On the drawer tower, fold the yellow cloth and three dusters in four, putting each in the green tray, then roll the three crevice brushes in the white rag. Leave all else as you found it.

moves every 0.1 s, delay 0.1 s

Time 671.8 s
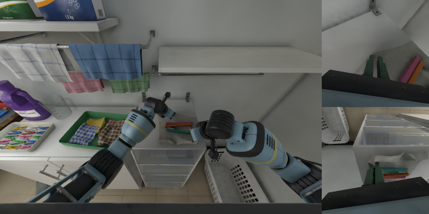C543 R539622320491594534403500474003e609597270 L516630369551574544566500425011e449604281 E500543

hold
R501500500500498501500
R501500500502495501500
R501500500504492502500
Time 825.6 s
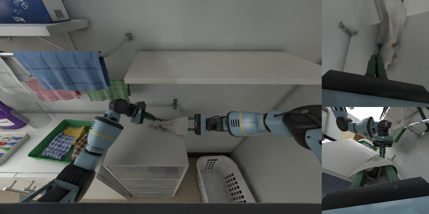C543 R523620340400500501501434575045e601562293 L486624353569568526489545411004e423613272 E500543

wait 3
L499498500500500500505
L498496500500500500513
L498495500
L498495499500500500503
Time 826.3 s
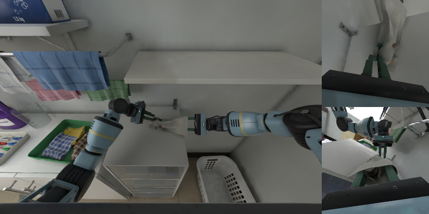C543 R523620340400500501501434575045e601562293 L485623353569568526489545411017e423613272 E500543

L498496499497498500500
L498498499494495501500
L499499499492494501500
L500499499492493501503
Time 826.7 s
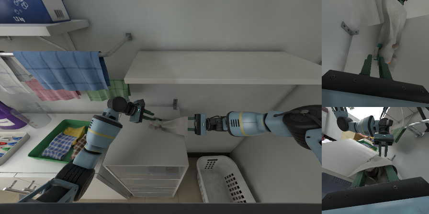C543 R523620340400500501501434575045e601562293 L485621353568569525492541409020e423612272 E500543

L500499499491493501500
L500499499491494502500
L499499499492494502500
L499500499492493501503
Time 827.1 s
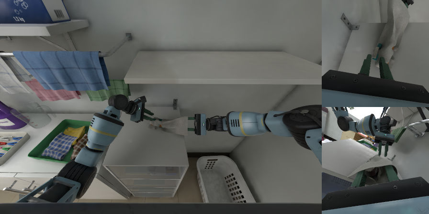C543 R523620340400500501501434575045e601562293 L484621353564573523501529404023e425611274 E500543

L500500499492493501500
L500500500491494502500
L500500500491494502500
L500500500492494501500
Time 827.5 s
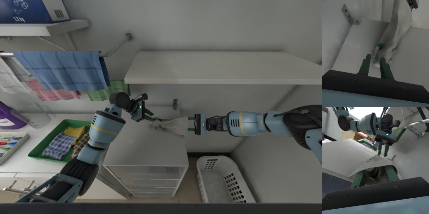C543 R523620340400500501501434575045e601562294 L484621352561577520510517402026e427610276 E500543

L501502500495495501500
L502503500497497501500
L504505501
L505507501
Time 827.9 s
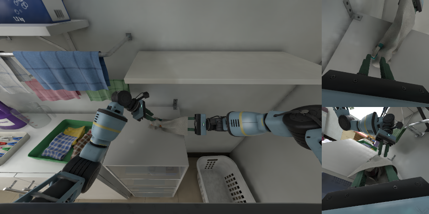C543 R523620340400500501501434575045e601562293 L485621352558580517517509402026e428609277 E500543

L505507501
L505506501
L504505501500500500503
L503504501500500500503
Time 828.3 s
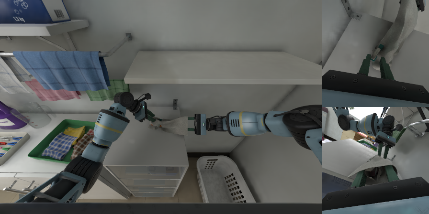C543 R523620340400500501501434575045e601562293 L487624353558580517517509402026e430609277 E500543

hold
hold
hold
hold
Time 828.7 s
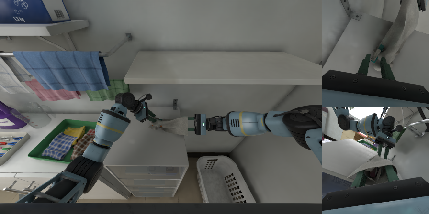C543 R523620340400500501501434575045e601562294 L487625353558580517517509402029e430609277 E500543

hold
hold
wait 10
L500501500500500500495
L500501501500500501487
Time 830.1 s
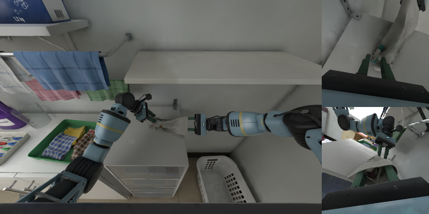C543 R523620340400500501501434575045e601562293 L487625353558580517517509402029e430609277 E500543

L500501502
hold
L500500501
L500500501500500500492
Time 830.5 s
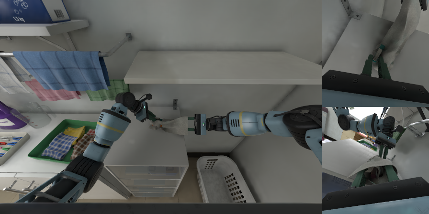C543 R523620340400500501501434575045e601562293 L487625354557580517517509402016e430609278 E500543

hold
hold
L500500500500500500495
L500500500500500500495
